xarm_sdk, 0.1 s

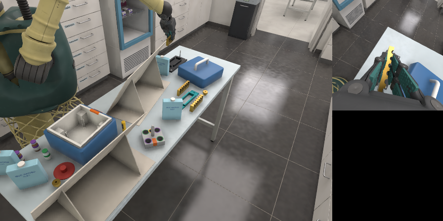R 802 109 1035, 32 50 -81, 84 -55 0, 14. Base. Camera 480 -1199 1589, 18 73 -67, 98 -20 4
arm.set_servo_cartesian([801.8, 108.9, 1034.6, -179.8, -36.3, 56.6])
arm.set_gripper_position(105)
base.move(0.0, 0.0, 0.0)

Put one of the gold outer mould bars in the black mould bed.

arm.set_servo_cartesian([813.8, 120.4, 1004.4, -179.8, -36.3, 51.6])
arm.set_gripper_position(0)
base.move(0.2, 0.0, 0.0)
